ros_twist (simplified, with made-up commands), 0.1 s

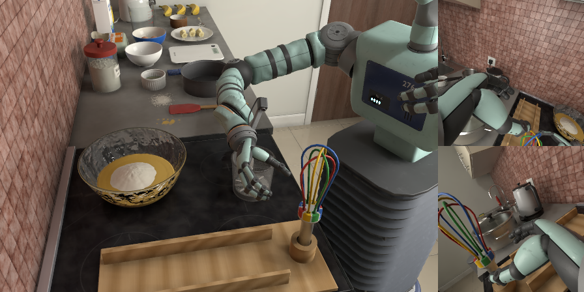R 552 70 156, -33 89 -33, 94 35 1, 65, tips 13 1 105, 18 78 105, 3 78 105. L 501 251 428, 26 -80 -54, -94 -34 4, 53, tips 13 -7 104, 18 -72 105, 3 -72 105. Base. Camera 954 483 657, -44 -68 -59, -84 55 0

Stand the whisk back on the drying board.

right_twist: {linear: {x: -0.001, y: 0.046, z: -0.008}, angular: {x: 0.10, y: 0.10, z: -0.18}}
right_gripper: {position: 0.065}
right_thumb: {thumb_x: 0.000, thumb_y: 0.000, thumb_z: 0.000}
right_index: {index_x: 0.000, index_y: 0.000, index_z: 0.000}
right_middle: {middle_x: 0.000, middle_y: 0.000, middle_z: 0.000}
left_twist: {linear: {x: 0.000, y: 0.000, z: 0.000}, angular: {x: 0.00, y: 0.00, z: 0.00}}
left_gripper: {position: 0.053}
left_thumb: {thumb_x: 0.000, thumb_y: 0.000, thumb_z: 0.000}
left_index: {index_x: 0.000, index_y: 0.000, index_z: 0.000}
left_middle: {middle_x: 0.000, middle_y: 0.000, middle_z: 0.000}
cmd_vel: {linear: {x: 0.000, y: 0.000}, angular: {z: 0.00}}
